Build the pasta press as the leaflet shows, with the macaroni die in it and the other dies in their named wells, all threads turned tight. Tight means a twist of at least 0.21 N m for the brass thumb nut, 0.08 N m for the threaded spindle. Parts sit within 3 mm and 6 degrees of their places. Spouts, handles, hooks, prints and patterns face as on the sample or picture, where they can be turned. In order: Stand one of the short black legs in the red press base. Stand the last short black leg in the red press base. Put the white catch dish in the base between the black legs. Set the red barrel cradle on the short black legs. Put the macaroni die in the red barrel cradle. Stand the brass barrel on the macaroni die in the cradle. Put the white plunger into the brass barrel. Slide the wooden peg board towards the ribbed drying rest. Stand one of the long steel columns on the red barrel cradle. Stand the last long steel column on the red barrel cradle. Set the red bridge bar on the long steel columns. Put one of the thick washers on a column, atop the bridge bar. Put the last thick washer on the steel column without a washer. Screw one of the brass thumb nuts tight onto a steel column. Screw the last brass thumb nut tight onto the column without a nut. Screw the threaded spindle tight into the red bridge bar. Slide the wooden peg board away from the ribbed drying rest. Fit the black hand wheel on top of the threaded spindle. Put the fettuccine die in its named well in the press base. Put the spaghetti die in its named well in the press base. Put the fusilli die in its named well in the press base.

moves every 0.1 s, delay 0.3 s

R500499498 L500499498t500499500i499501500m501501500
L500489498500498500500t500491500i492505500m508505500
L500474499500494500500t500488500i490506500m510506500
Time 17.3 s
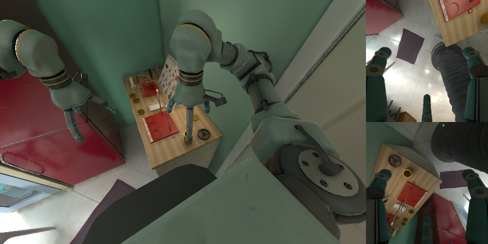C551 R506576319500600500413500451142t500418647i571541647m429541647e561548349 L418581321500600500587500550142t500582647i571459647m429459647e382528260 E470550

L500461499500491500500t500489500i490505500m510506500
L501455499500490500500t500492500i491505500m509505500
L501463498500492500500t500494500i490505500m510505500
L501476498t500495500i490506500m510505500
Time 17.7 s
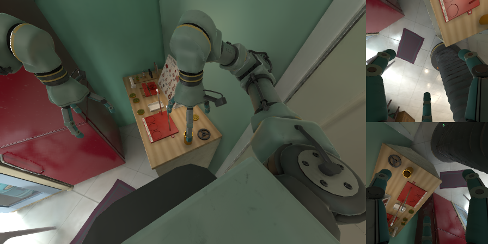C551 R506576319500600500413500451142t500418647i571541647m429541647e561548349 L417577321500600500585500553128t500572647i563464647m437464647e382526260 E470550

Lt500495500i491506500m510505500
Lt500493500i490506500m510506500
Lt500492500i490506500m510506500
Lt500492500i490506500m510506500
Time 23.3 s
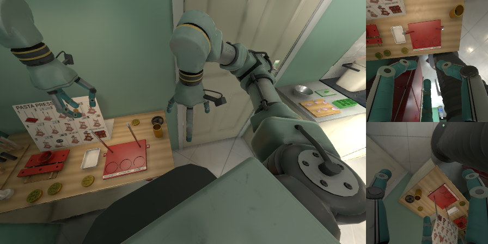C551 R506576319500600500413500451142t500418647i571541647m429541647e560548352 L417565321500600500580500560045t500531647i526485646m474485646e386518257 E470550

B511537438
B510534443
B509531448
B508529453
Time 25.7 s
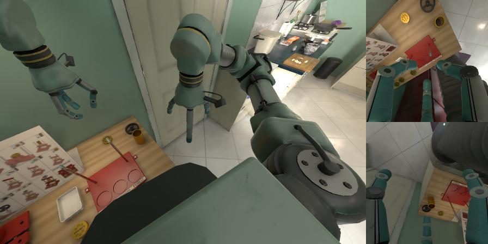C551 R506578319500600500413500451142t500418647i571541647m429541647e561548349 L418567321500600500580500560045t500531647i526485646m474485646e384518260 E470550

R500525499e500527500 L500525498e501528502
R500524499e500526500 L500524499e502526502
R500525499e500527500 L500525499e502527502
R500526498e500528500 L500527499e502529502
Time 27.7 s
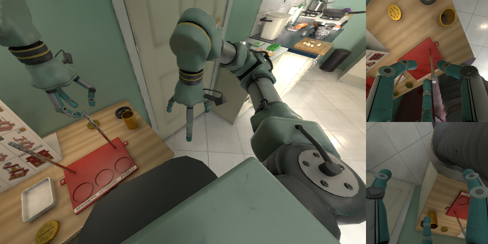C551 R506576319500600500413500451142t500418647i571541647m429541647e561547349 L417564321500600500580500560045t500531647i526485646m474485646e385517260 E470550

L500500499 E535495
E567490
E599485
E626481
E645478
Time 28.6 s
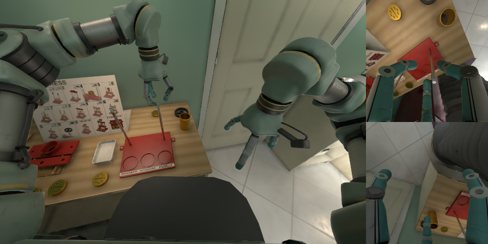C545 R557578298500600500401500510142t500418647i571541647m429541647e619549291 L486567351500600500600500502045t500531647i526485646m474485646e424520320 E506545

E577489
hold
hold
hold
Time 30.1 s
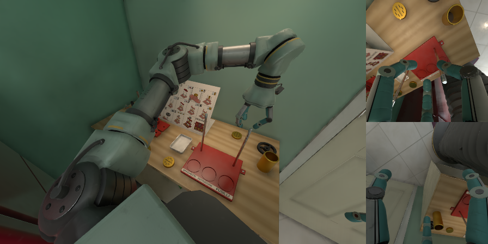C540 R594584247500600500433500574142t500418647i571541647m429541647e634553197 L561571339498600502580503439045t500531647i526485646m474485646e493522348 E544539

R538521495500514499500 L447515565506503505500
R523513496500509499500 L445514563506503505500
L441514560506504505500
L438514557506504505500
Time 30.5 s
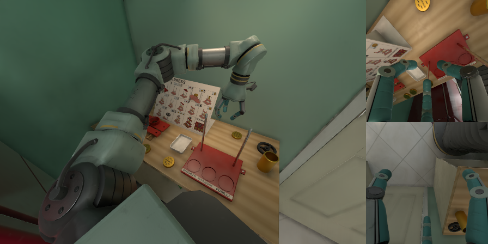C540 R612594245499600500452500588142t500418647i571541647m429541647e634556182 L546575359494600508577509437045t500531647i526485646m474485646e479523352 E544539

L435515553506504506500
L434515551506504506500
L432515549506504506500
L432515547506504505500
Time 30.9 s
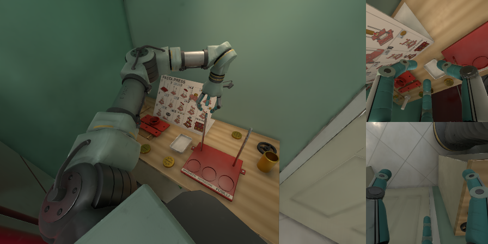C540 R618597244500600500459500591142t500418647i571541647m429541647e633557179 L528580379489598514574518435045t500531647i526485646m474485646e466525354 E544539

L431515546506503505500
L431515546506503506500
R500499499 L430515545506503506500
L429515543506504506500
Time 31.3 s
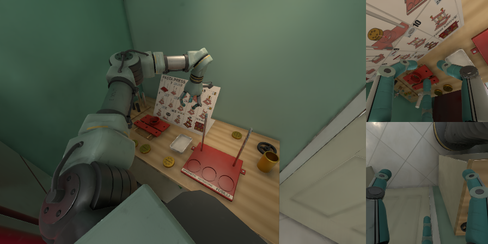C540 R618597244500600500459500591142t500418647i571541647m429541647e633557178 L507585395484597521569526433045t500531647i526485646m474485646e452528354 E544539

L427515540506504506500
L425515535505504506500
L422514532505503506500
L421514528505503506500
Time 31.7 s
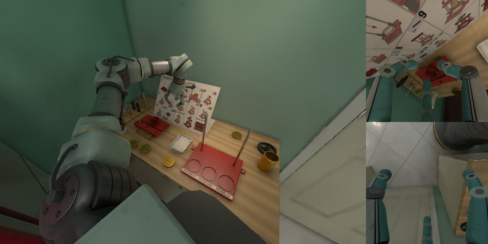C540 R618597244500600500459500591142t500418647i571541647m429541647e633557178 L485590410479594527565534432045t500531647i526485646m474485646e440532352 E544539

L420514525506503506500
L420514523506503506500
L420514522505503506500
L423515521505503506500
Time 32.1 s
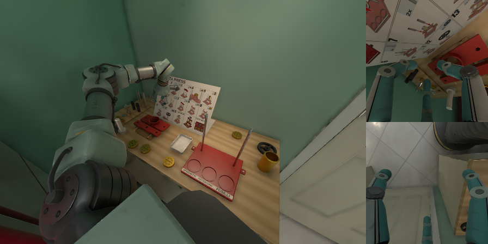C540 R618597244500600500459500591142t500418647i571541647m429541647e634557178 L461595422475591533560541432045t500531647i526485646m474485646e429537349 E544539

R500499499 L429518521505503506500
L445522519
L464523517
L481518511
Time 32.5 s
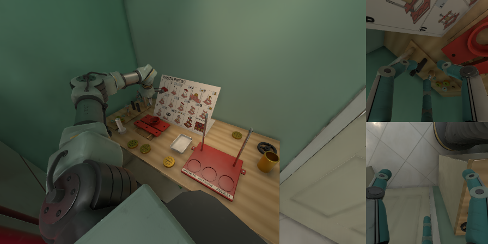C540 R618597244500600500459500591142t500418647i571541647m429541647e634557178 L436600430470587539555549432045t500531647i526485646m474485646e419543345 E544539

hold
hold
hold
hold
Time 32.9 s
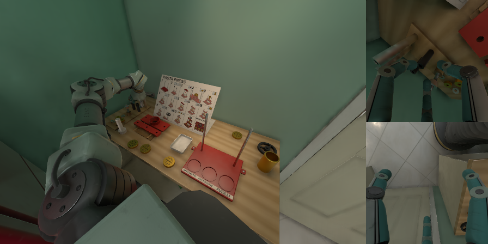C540 R618597244500600500459500591142t500418647i571541647m429541647e634557178 L421608436468585541552552433045t500531647i526485646m474485646e419547345 E544539

hold
hold
hold
L501497498
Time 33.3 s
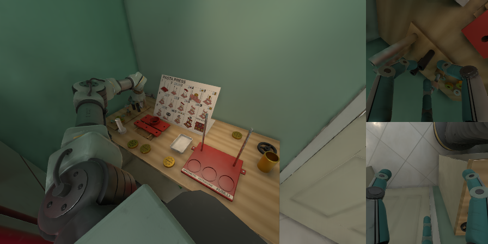C540 R618597244500600500459500591142t500418647i571541647m429541647e634557178 L421609437468585542552553433045t500531647i526485646m474485646e419547345 E544539

R500498498 L502497498
hold
L502498499
hold
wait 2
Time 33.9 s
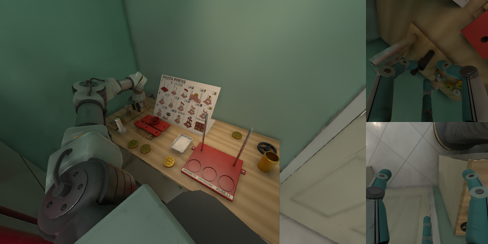C540 R618597244500600500459500591142t500418647i571541647m429541647e634557178 L421609436468585542552553433045t500531647i526485646m474485646e419547345 E544539

L498498500t500498500i499501500m501500500
L496500501t500496499i497502499m503502499
L493507505t500491497i490506497m510505497
L492514507t500499500i499500500m501500500
L491519509t500502501
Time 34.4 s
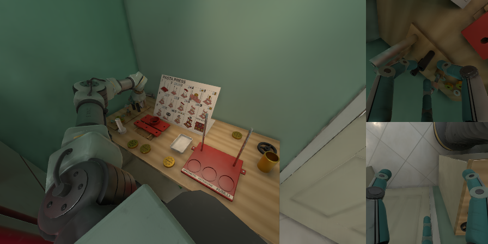C540 R618597244500600500459500591142t500418647i571541647m429541647e634557178 L421609437468585542552553433044t500530647i526485646m474485646e419547345 E544539

L491520509
L494514506i502499501
hold
L499501500
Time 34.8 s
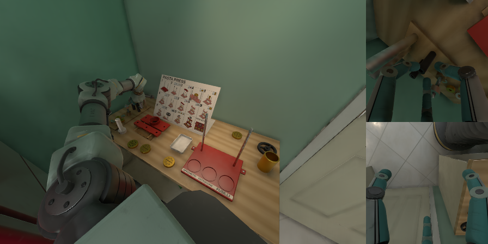C540 R618597244500600500459500591142t500418647i571541647m429541647e634557178 L419613439468585542552553433036t500526646i522487646m478487646e422549347 E544539

hold
hold
hold
Li490506502m510506502
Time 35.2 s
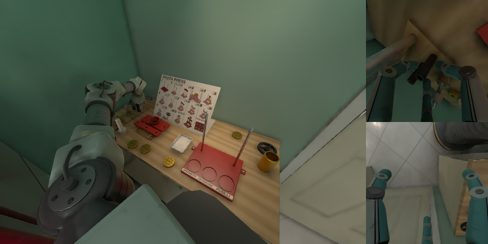C540 R618597244500600500459500591142t500418647i571541647m429541647e634557178 L417617441468585542552553433040t500528647i525486647m476486646e425551348 E544539

Li485509497m515509497
Li484510496m516509496
Li482511492m518511492
Li480509489m519510490
Li479508488m520508489
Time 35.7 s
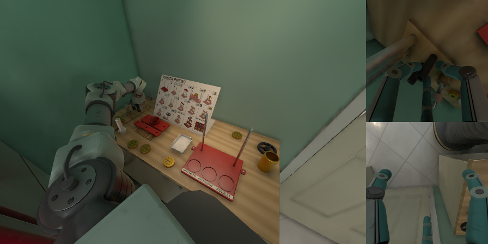C540 R618597244500600500459500591142t500418647i571541647m429541647e634557178 L417617441468585542552553433028t500528647i517491647m484491647e425551348 E544539

Li479505489m520505490
Lm520503490
Li480503490
hold
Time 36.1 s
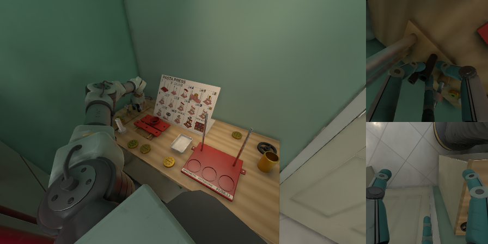C540 R618597244500600500459500591142t500418647i571541647m429541647e634557179 L417617441468585542552553433024t500528647i515497646m485497645e425551348 E544539

hold
L500483498
L501466497
L508449492500496497500
L518441484500490494500
L532445471500478486500
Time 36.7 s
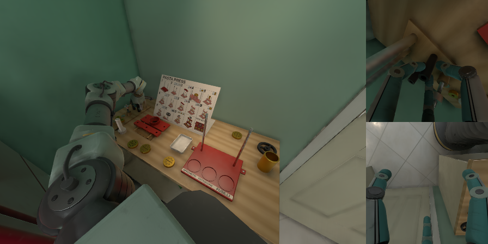C540 R618597244500600500459500591142t500418647i571541647m429541647e634557178 L417616441468585542552553433024t500528647i515497646m485497645e425550348 E544539

L545454460499466480500
L555461452498458476500
L560464447497453475500
L563465445495450477500
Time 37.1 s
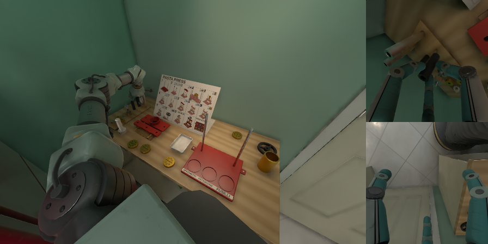C540 R618597244500600500459500591142t500418647i571541647m429541647e634557178 L422600437469587539561549438024t500528647i515497646m485497645e421544346 E544539

L564465444494449478500
L565465444492448481500e514479503
L565466444491448483500
L564466444489447485500
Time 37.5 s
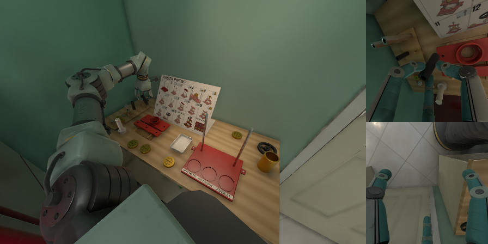C540 R618597244500600500459500591142t500418647i571541647m429541647e634557178 L440589422479595524593528475024t500528647i515497646m485497645e420540345 E544539

L564466443488447488500
L564466443486447490500
L564467444485448492500
L564467444483448494500
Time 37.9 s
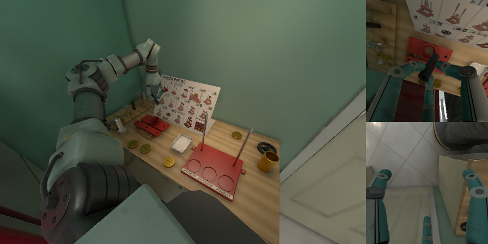C540 R618597244500600500459500591142t500418647i571541647m429541647e634557178 L461579404489599507596508528024t500528647i515497646m485497645e423534346 E544539

L564467444482448497500
L564467444480448499500
L563467444479449502500
L563467445477449504500
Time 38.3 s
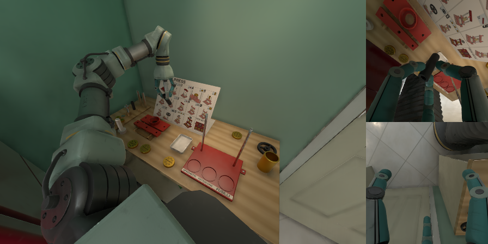C540 R618597244500600500459500591142t500418647i571541647m429541647e634557178 L481569387501599489566508575024t500528647i515497646m485497645e430530348 E544539

L562467445476450506500
L561468446474451508500
L557472449475454509500
R499499499 L543488460480466508500
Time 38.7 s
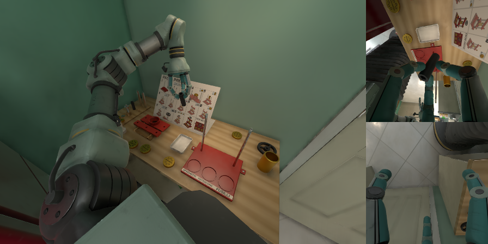C540 R618597244500600500459500591142t500418647i571541647m429541647e634557178 L502558369512595471516527595024t500528647i515497646m485497645e439530351 E544539

L528503473487479505500
L513509486493489502500
L505507494
hold
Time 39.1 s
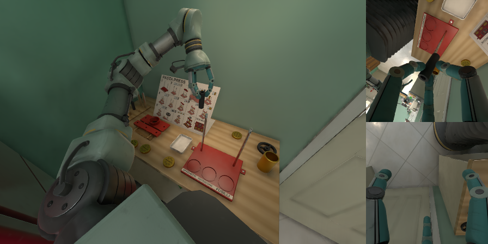C540 R618597244500600500459500591142t500418647i571541647m429541647e633557178 L521550353522587456468549581024t500528647i515497646m485497645e451534355 E544539

hold
hold
hold
hold
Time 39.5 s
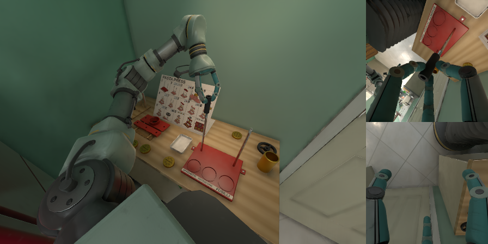C540 R618597244500600500459500591142t500418647i571541647m429541647e633557178 L524552349525585453460553575024t500528647i515497646m485497645e453539356 E544539

L499499499
L498500499
hold
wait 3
L501499500502500500500
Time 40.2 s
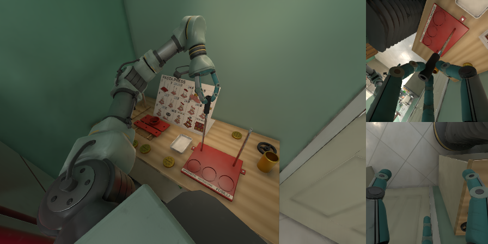C540 R618597244500600500459500591142t500418647i571541647m429541647e633557178 L524553349525585453460553575024t500528647i515497646m485497645e453539356 E544539

L502500501503500500500
L502502500
L501504500
L500505499
L499505499
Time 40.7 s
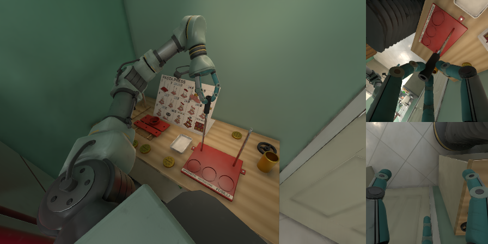C540 R618597244500600500459500591142t500418647i571541647m429541647e633557178 L524553350525586455460552576024t500528647i515497646m485497645e453539356 E544539

L499505499
L499505499e502508501
L499506499
L499506499
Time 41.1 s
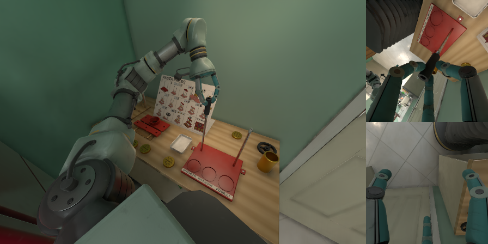C540 R618597244500600500459500591142t500418647i571541647m429541647e633557178 L525555350525586455460551576024t500528647i515497646m485497645e453540356 E544539

L499506499
L499505499
L499506499
L500506499
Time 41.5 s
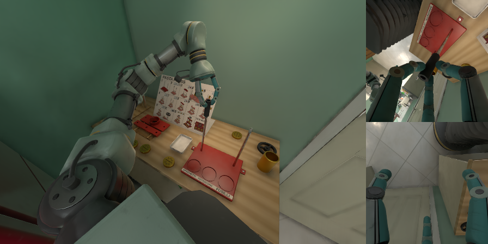C540 R618597244500600500459500591142t500418647i571541647m429541647e633557178 L525557350525586455460551576024t500528647i515497646m485497645e453542356 E544539

L500506499
L500505498
L499503498
hold
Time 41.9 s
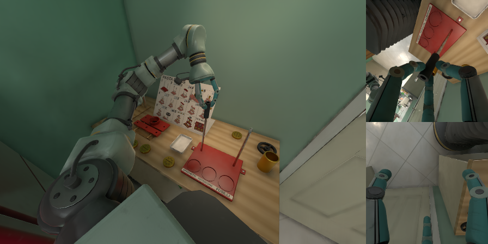C540 R618597244500600500459500591142t500418647i571541647m429541647e633557178 L525559350525586455460551576024t500528647i515497646m485497645e452543356 E544539

hold
hold
L499513499
L500527499
L500542499
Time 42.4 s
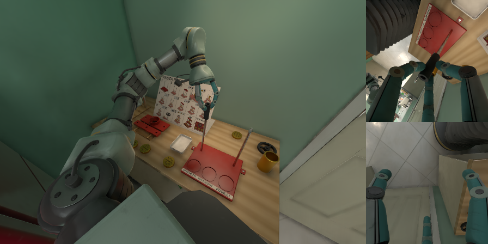C540 R618597244500600500459500591142t500418647i571541647m429541647e633557178 L525561350525586455460551576024t500528647i515497646m485497645e452544356 E544539

L500550499
L499555499
L499556499
L499557499
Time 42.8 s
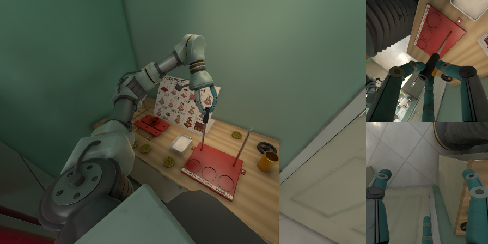C540 R618597244500600500459500591142t500418647i571541647m429541647e633557178 L525567350525586455460551576024t500528647i515497646m485497645e450549356 E544539

L499557499
L499557499
L499556499
L500555499
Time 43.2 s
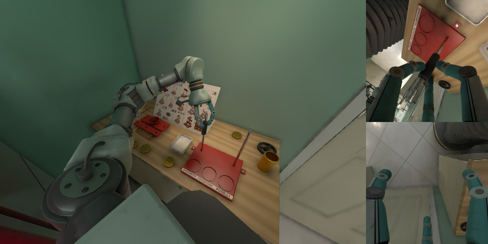C540 R618597244500600500459500591142t500418647i571541647m429541647e633557178 L525585350525586455460551576024t500528647i515497646m485497645e447558356 E544539

L500551499501500499500
L500541499
L499530499
L499517499
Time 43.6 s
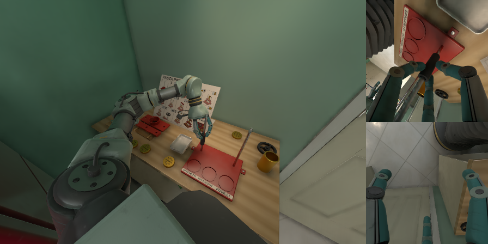C540 R618597244500600500459500591142t500418647i571541647m429541647e633557178 L525604350525586455460551576024t500528647i515497646m485497645e445567354 E544539

hold
hold
hold
Li486504493m514504493
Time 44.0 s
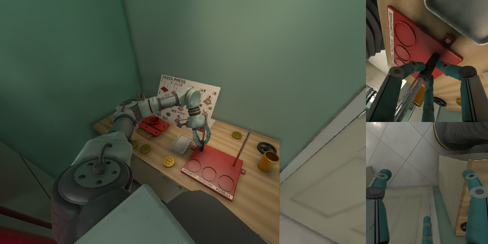C540 R618597244500600500459500591142t500418647i571541647m429541647e633557178 L525615350526586455460551576024t500528647i515497646m485497645e444572353 E544539

Li495501498m505501498
Lt500501500i501500500m500499500
Lt500503500i502499500m498498500
Lt500504500i502498500m498498500
Lt500505500i503498500m497498500
Lt500504500i510491501m489490501
Lt500501500i508491501m491491501
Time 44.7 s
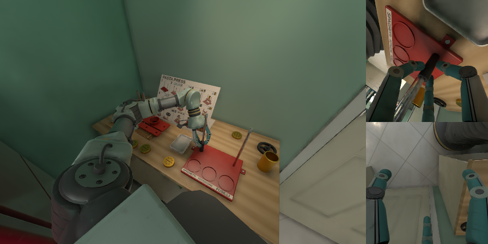C540 R618597244500600500459500591142t500418647i571541647m429541647e633557179 L525616350526586456460551576027t500529647i517496646m483496646e444572353 E544539

Lt500497500i506492501m493492501
Lm498496500
L499496500i501498500
L496485506
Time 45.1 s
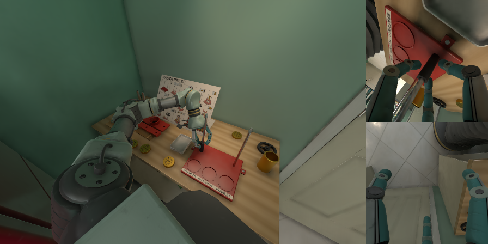C540 R618597244500600500459500591142t500418647i571541647m429541647e633557178 L525616350526586456460551576042t500534647i524490646m476489646e443572353 E544539

L491471514i500499500m500499500
L485453524
L478443532501502500500
L468451536508513497500
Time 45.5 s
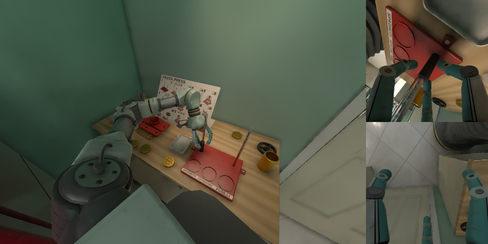C540 R618597244500600500459500591142t500418647i571541647m429541647e633557178 L525615350526586456460551576045t500531647i526486647m474486646e443572353 E544539

L457467538517525495500
L446485541525539493500
L437495544529548493500
L432501546530554496500
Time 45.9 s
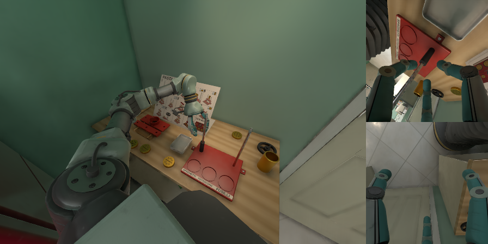C540 R618597244500600500459500591142t500418647i571541647m429541647e633557178 L519600360525587457463550579045t500531647i526485647m474485646e442562354 E544539

L429503547530557499500
L429504547528560503500
L429505548527561506500
L429505547524561510500
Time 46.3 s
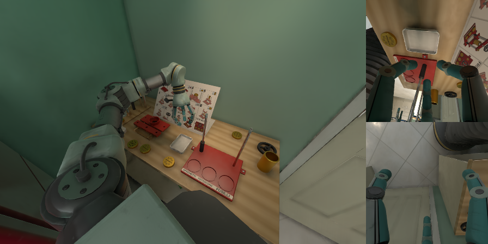C540 R618597244500600500459500591142t500418647i571541647m429541647e634557178 L500598374515595474508525596045t500531647i526485647m474485646e433554352 E544539

L429505547522561513500
L429504547520561518500
L429504548519560521500
L429505547516559525500
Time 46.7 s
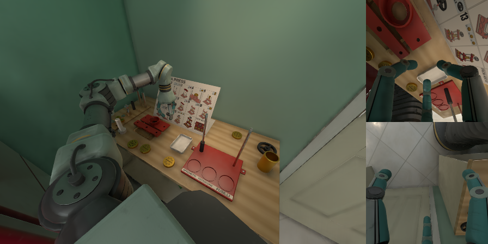C540 R618597244500600500459500591142t500418647i571541647m429541647e634557178 L478600390502600498566500575045t500531647i526485647m474485646e422550347 E544539

L429505547514558528500
L429505547512557532500
L429505547511555536500
L430505547509553539500
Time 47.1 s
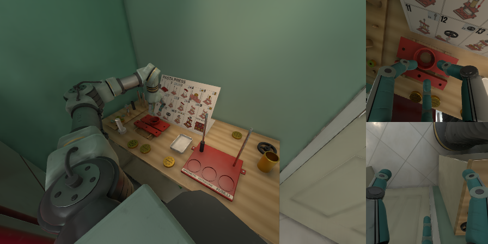C540 R618597244500600500459500591142t500418647i571541647m429541647e634557178 L455602407489597523598507520045t500531647i526485647m474485646e413550342 E544539

L431505547507550541500
L436507545505545541500
L443509541504538538500
L457514535502525527500
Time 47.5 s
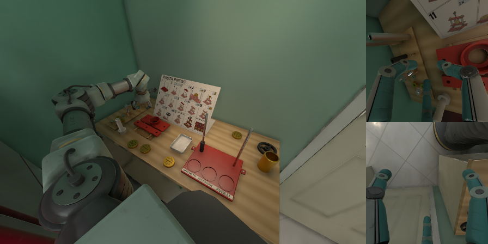C540 R618597244500600500459500591142t500418647i571541647m429541647e634557179 L432604423476586545584542465045t500531647i526485647m474485646e407551337 E544539

L471517529501514515500
L485513519
hold
hold
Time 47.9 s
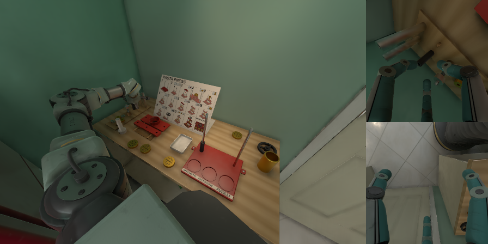C540 R618597244500600500459500591142t500418647i571541647m429541647e634557179 L413607437467571562539570440045t500531647i526485647m474485646e406553336 E544539

L499499499
hold
hold
hold
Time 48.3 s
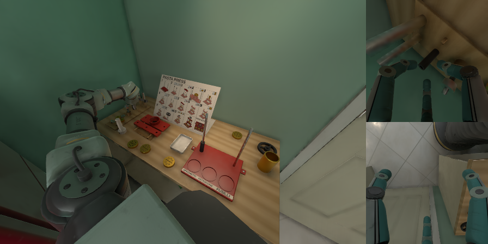C540 R618597244500600500459500591142t500418647i571541647m429541647e634557178 L409610442466570563532572438045t500531647i526485647m474485646e409554338 E544539

hold
L501498499
L501497499
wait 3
L496506505t500499500i499500500
